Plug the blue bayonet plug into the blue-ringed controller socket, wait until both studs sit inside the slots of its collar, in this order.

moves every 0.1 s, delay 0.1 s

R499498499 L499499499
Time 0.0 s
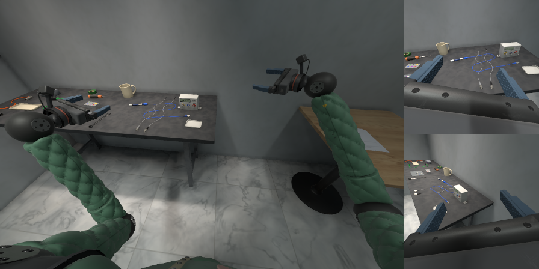C542 R563555408430514570563466570110e651631289 L385570378516517597594528480110e408676290

hold
L499498501501500501500
L499496504502500503500
L499494508502499506500
L498492512503498508500
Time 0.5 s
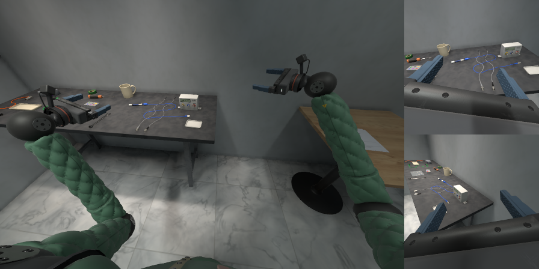C542 R563555408430514570563466570110e651631289 L385569379515516597593532480110e408676290

L498489515504498510500
L499487518505498513500
L499486521505498516500
L499484524506498519500e487492508
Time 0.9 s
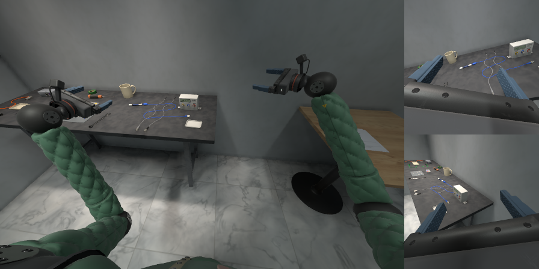C542 R563555408430514570563466570110e651631289 L385565387510513599586548485110e404674292

L500482526507497521500e487491509
L502481527507496524500e485491509
L504480530508495527500e482489509
L506479532508495530500e481488509
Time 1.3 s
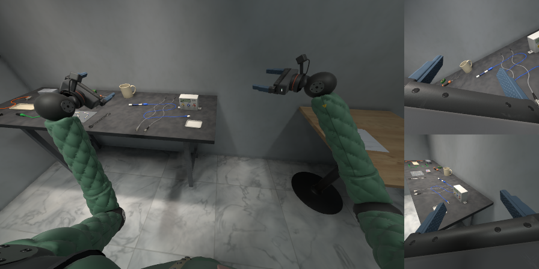C542 R563555407430514570563466570110e651631289 L385558399502506600566575494110e397670295

L508478533508495533500e479486510
L510478533509494536500e478485510
L514478533509494538500e477484509
L518479533509493541500e476482509
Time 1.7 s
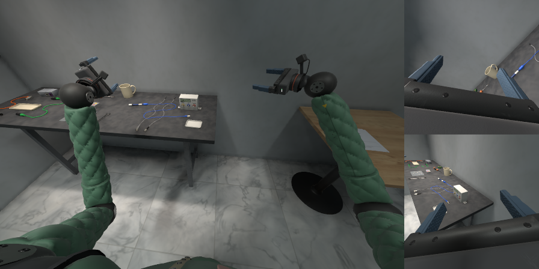C542 R563555407430514570563466570110e651631289 L389549414494493600522597508110e387664299

L522480531510492544500e475481508
L527484530510492546500e475481508
L532486529510492549500e474479509
L535489527511492550500e475478509
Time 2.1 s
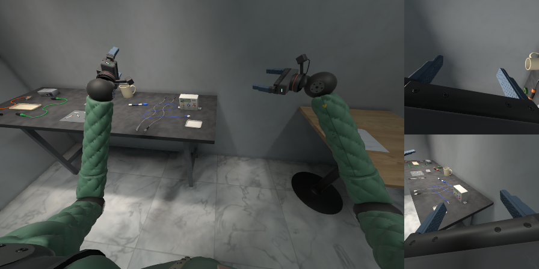C542 R563555407430514570563466570110e651631289 L399542428493475596455587520110e376656302

L539493525512492551500e476477508
L545497523514491554500e476475509
L548503520516492555500e478475509
L550509517517493555500e480475510
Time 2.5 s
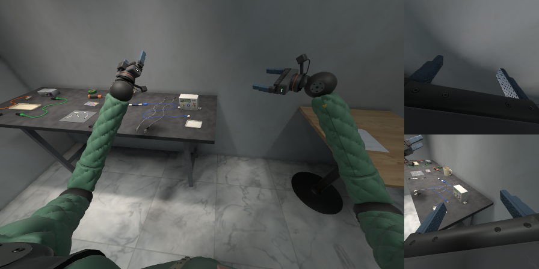C542 R563555407430514570563466570110e651631289 L416540439507457590406528520110e365646306

L553515515519493556500e481473511
L552520511520494554500e483474512
L554526509522496555500e486474513
L553528506524498553500
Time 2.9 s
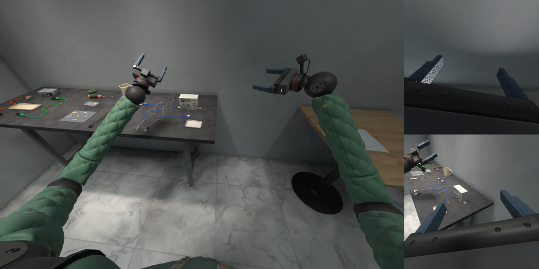C542 R563555407430514570563466570110e651631289 L439548445537451579416446506110e356635309

L551528502525501550500
L550529499526504548500e497475520
L548528497528507546500e501475523
R501499498 L544527495528509541500e505478524
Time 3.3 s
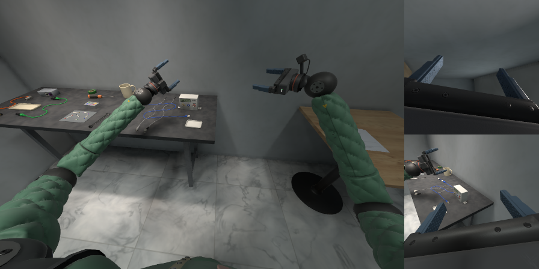C542 R561555410430514570563466570110e649631291 L458560449570464562473407477110e351624317

L538527494527510538500
L532527494526511536500
R500498499 L526527494525512534500e510479524
L520529494524513531500e510479523
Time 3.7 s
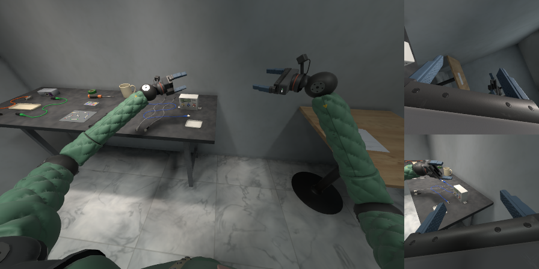C542 R561555409430514570563466570110e649631291 L473573447591490540517421442110e352615326

L514530495523514530500
L508530496520515528500
L503528497519515526500
L498526497517515524500
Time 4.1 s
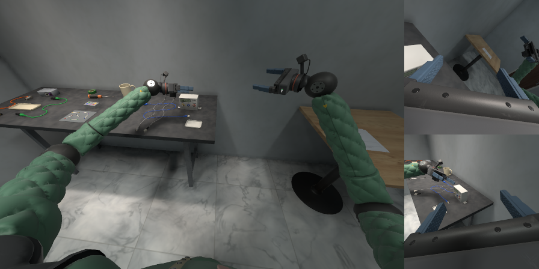C542 R561555409430514570563466570110e649631291 L478587446595521522529455416110e354607333

L495523497515514522500e508483515
L492521498513513520500e507482514
L490519499511512518500
L488516500509512516500
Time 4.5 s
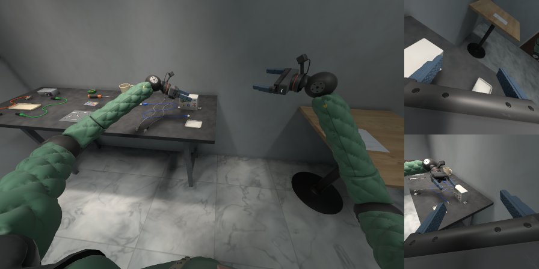C542 R561555409430514570563466570110e649631291 L476597445588546510520483404110e355599338

L489513499508511514500
L489510499506509511500
L490508499505507510500
L492505499504506508500
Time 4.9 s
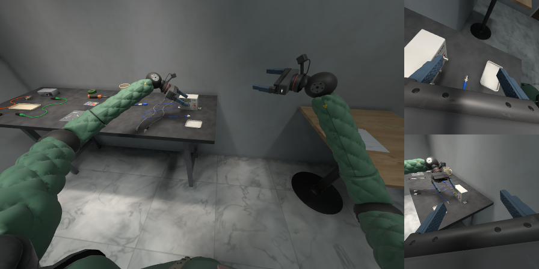C542 R561555409430514570563466570110e649631291 L471604445579561503507496400110e356594341

L494503500503505506500
L496502500502503504500
L498500499
hold
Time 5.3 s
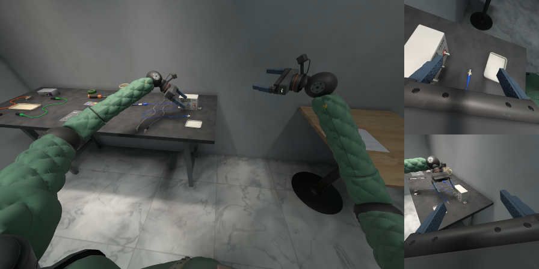C542 R561555409430514570563466570110e649631291 L469606446574567501502500400110e357592342

hold
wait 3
L500497498
hold
hold
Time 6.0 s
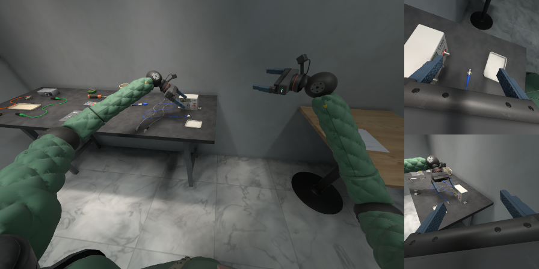C542 R561555409430514570563466570110e649631291 L468605445574567501502500400110e357592342

hold
L500507499500500500460
L501517499500500500460
L501528499500500500460
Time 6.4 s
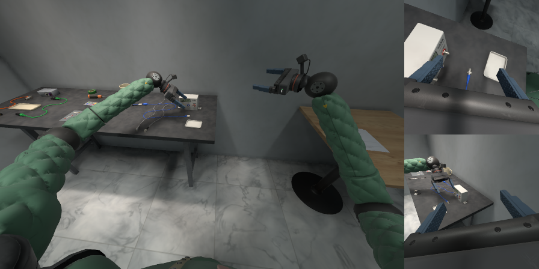C542 R561555409430514570563466570110e649631291 L468607445574567501502500400110e357592342

L500533500500500500460
L500535499500500500466
L500530499
L500524499
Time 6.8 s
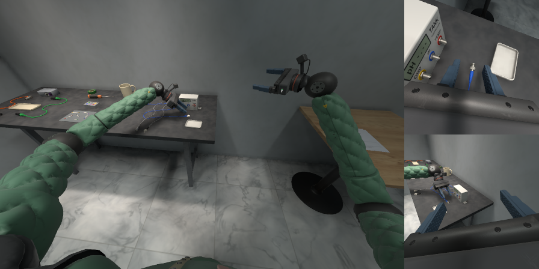C542 R561555409430514570563466570110e649631291 L469622445574567501502500400046e358598340

L500514499
L500506499
hold
hold
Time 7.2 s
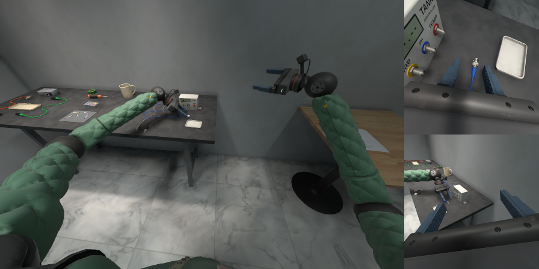C542 R561555409430514570563466570110e649631291 L469628445574567501502500400046e358601339

hold
L500500497500501500481
L499502495500502500500
L499503494
L499503495
L500502497
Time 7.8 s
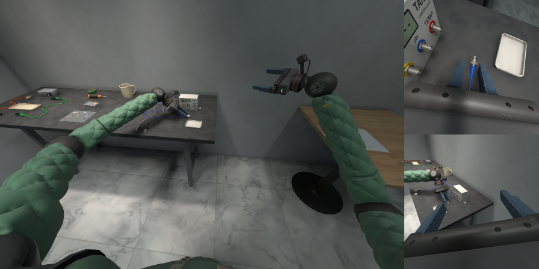C542 R561555409430514570563466570110e649631291 L468629444574567500500500400027e358602339

L500501498
hold
L500499499500500500473
hold
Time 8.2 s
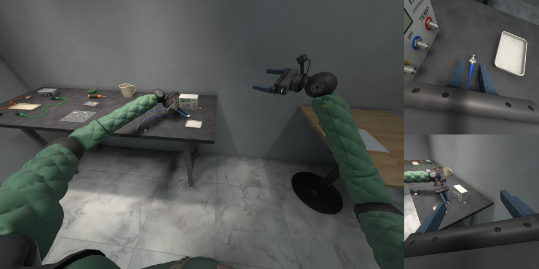C542 R561555409430514570563466570110e649631291 L468630443574567500500500400027e357602338

hold
hold
L500498500500500502500
L500499500500500506500
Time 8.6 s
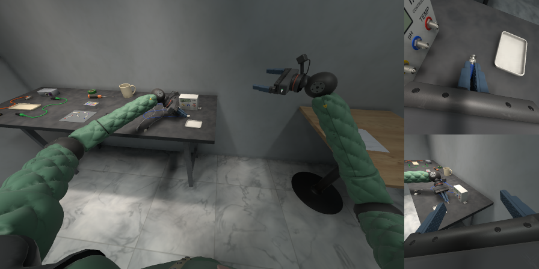C542 R561555409430514570563466570110e649631291 L468630443574567500500500400007e357602338

L500499501501500506500
L500499502
L500499504500500501500
L500499504
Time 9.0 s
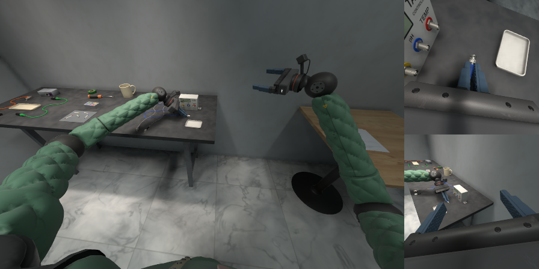C542 R561555409430514570563466570110e649631291 L468630444570571500500500400007e358600340

L500498502
L500494500
L501490499
L501487499
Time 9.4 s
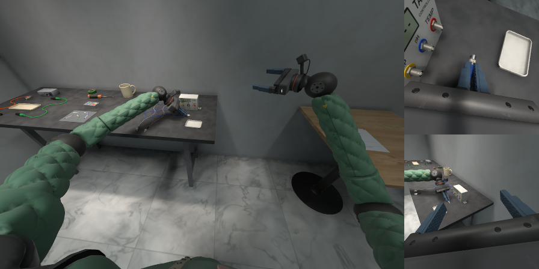C542 R561555409430514570563466570110e649631291 L468630446570572500500500400007e359599341

L500489499
hold
hold
hold
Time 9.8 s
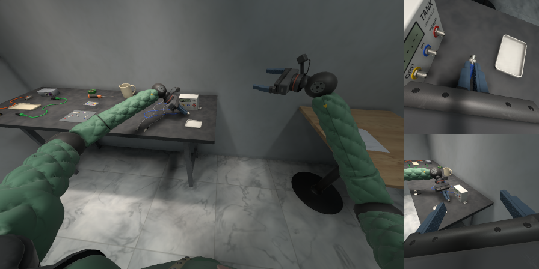C542 R561555409430514570563466570110e649631291 L468626446570572500500500400007e359598341

hold
hold
hold
hold
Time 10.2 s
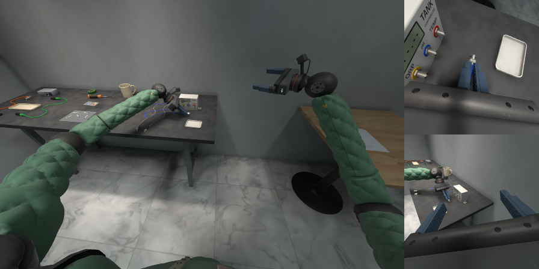C542 R561555409430514570563466570110e649631291 L469626446570572500500500400007e359598341

hold
hold
hold
hold
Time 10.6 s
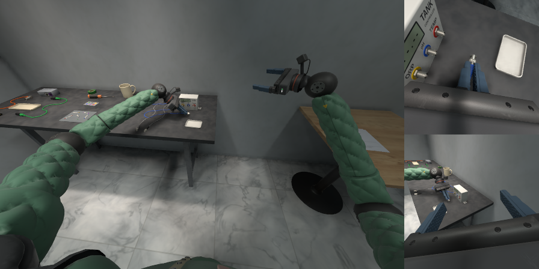C542 R561555409430514570563466570110e649631291 L469626446570572500500500400007e359598341

hold
hold
hold
hold
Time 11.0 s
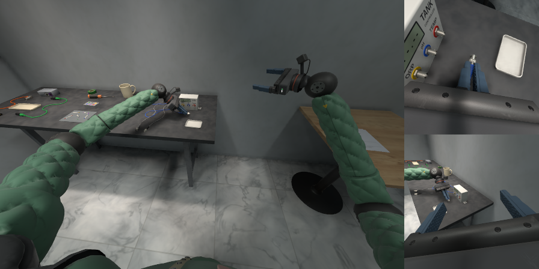C542 R561555409430514570563466570110e649631291 L469626446570572500500500400007e359598341

hold
hold
hold
hold
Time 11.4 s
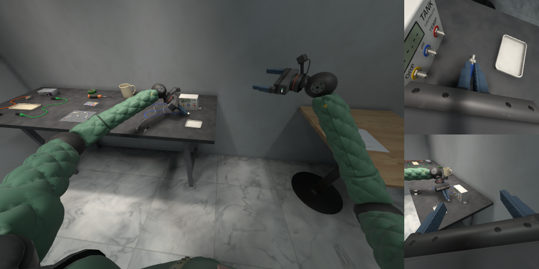C542 R561555409430514570563466570110e649631291 L469626446570572500500500400007e359598341

hold
hold
hold
hold
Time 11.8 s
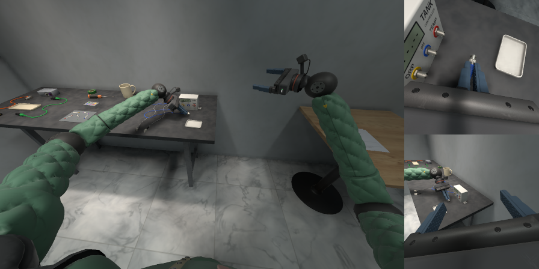C542 R561555409430514570563466570110e649631291 L469626446570572500500500400007e359598341

hold
hold
hold
hold
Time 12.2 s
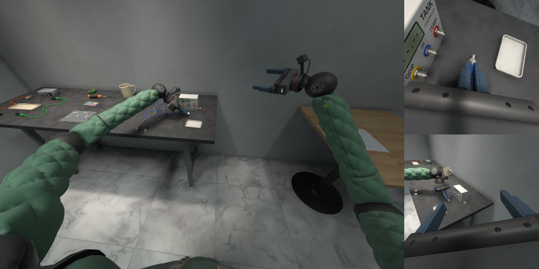C542 R561555409430514570563466570110e649631291 L469626446570572500500500400007e359598341

hold
hold
hold
hold
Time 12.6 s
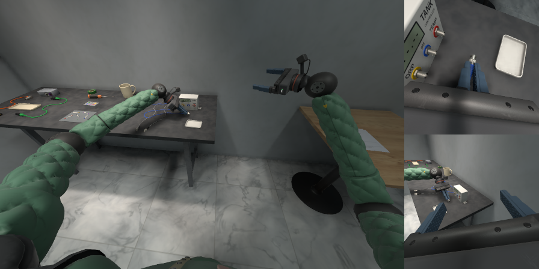C542 R561555409430514570563466570110e649631291 L469626446570572500500500400007e359598341

hold
hold
hold
hold
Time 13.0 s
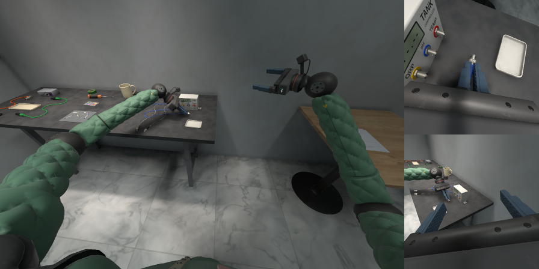C542 R561555409430514570563466570110e649631291 L469626446570572500500500400007e359598341

hold
hold
hold
hold
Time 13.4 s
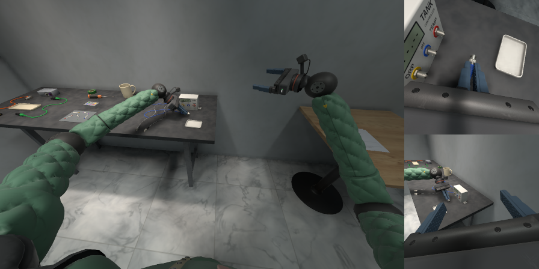C542 R561555409430514570563466570110e649631291 L469626446570572500500500400007e359598341

hold
hold
hold
hold
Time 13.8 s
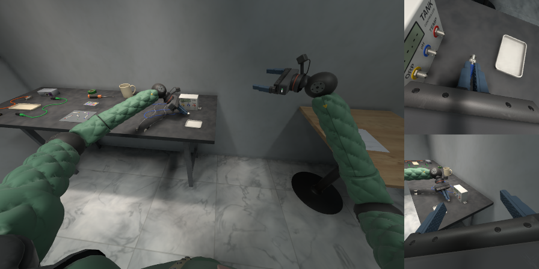C542 R561555409430514570563466570110e649631291 L469626446570572500500500400007e359598341

hold
hold
hold
hold
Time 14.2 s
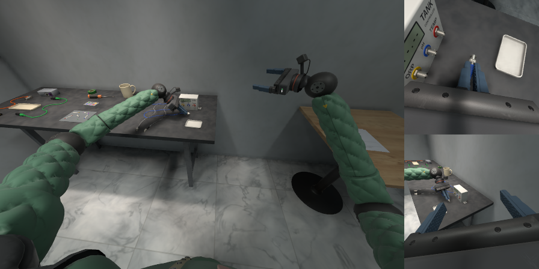C542 R561555409430514570563466570110e649631291 L469626446570572500500500400007e359598341

hold
hold
hold
hold
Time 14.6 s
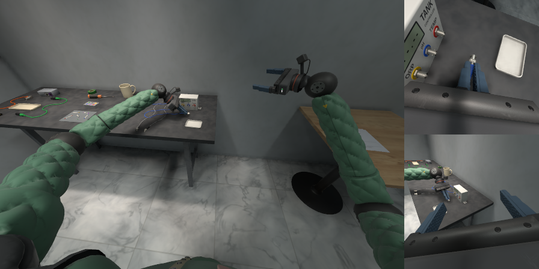C542 R561555409430514570563466570110e649631291 L469626446570572500500500400007e359598341

hold
hold
hold
hold
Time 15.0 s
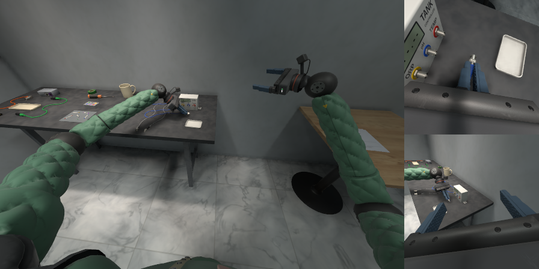C542 R561555409430514570563466570110e649631291 L469626446570572500500500400007e359598341

hold
hold
hold
hold
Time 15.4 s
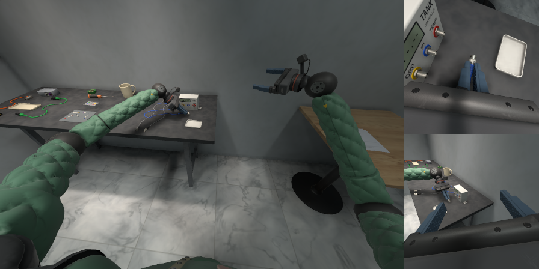C542 R561555409430514570563466570110e649631291 L469626446570572500500500400007e359598341

hold
hold
hold
hold
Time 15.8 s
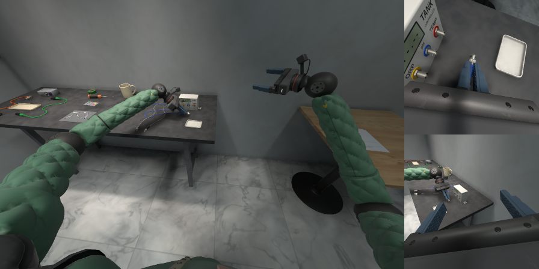C542 R561555409430514570563466570110e649631291 L469626446570572500500500400007e359598341

hold
hold
L499495500499497499500
L499493500497494497500
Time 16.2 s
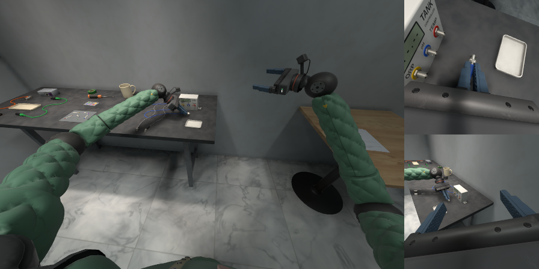C542 R561555409430514570563466570110e649631291 L469626446570572500500500400007e359598341

L498491500495491495500
L497492500494488494500
L497493501493486494500
L498494501493485493500
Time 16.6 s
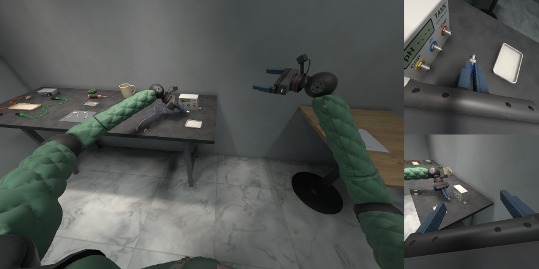C542 R561555409430514570563466570110e649631291 L467623446574567505515491401007e357599339

L498495501493485492500e495504494
L497497501493485492500e494504493
L497497501493485493500
L499498501492485493500
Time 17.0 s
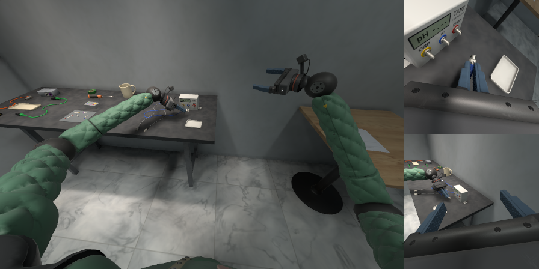C542 R561555409430514570563466570110e649631291 L467622447579560515534479408007e352600335

L499498501493485492500
L499500501493485493500
L499500501493484493500
L500499501492484492500
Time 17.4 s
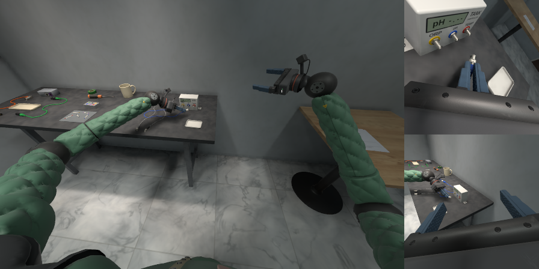C542 R561555409430514570563466570110e649631291 L466622448580554527551464421007e349601331

L500499501493485492500
L501499501493485493500
L502498502493485493500
L502498502493485493500
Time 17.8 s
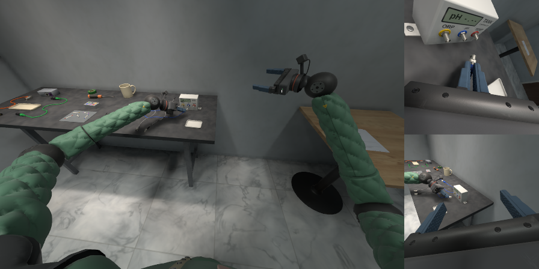C542 R561555409430514570563466570110e649631291 L466623449578548540562450439007e345601328

L502498502493485493500
L502498501493485493500
L503497501492484492500
L503498502492484492500
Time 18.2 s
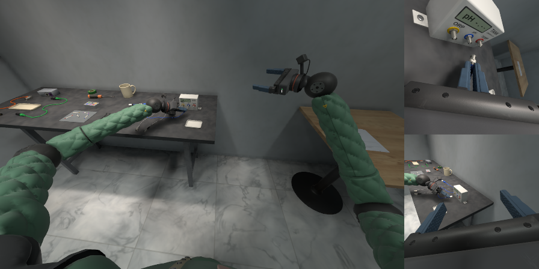C542 R561555409430514570563466570110e649631291 L467622450573545552567438460007e344600326

L504498502492485493500
L504498502493486494500
L503497502494487494500
L502497502495488494500
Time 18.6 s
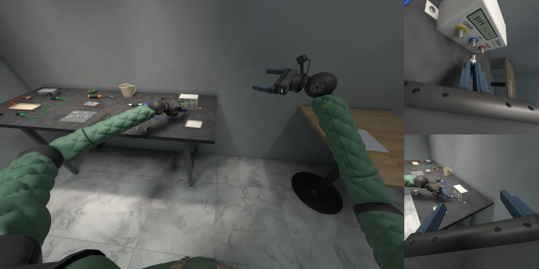C542 R561555409430514570563466570110e649631291 L468622452565544562566427482007e345602326

L502498502496491496500e509510504
L502498501497494497500
L501498500
hold
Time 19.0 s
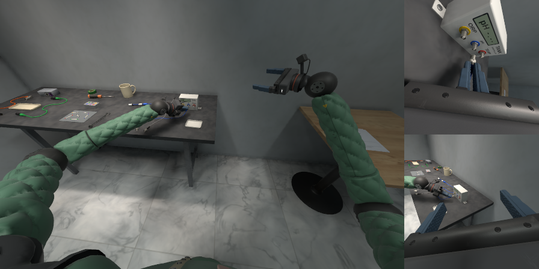C542 R561555409430514570563466570110e649631291 L469622453560544567563423493007e347606326

hold
hold
L501499502
L501499505499500500500
L501499506
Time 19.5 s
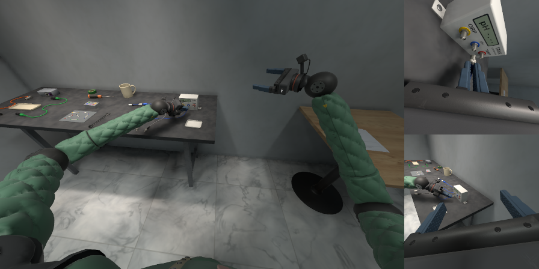C542 R561555409430514570563466570110e649631291 L469622454560544566563423493007e347606327

L500498505
L501498504
L501498503500499500500
L501498503
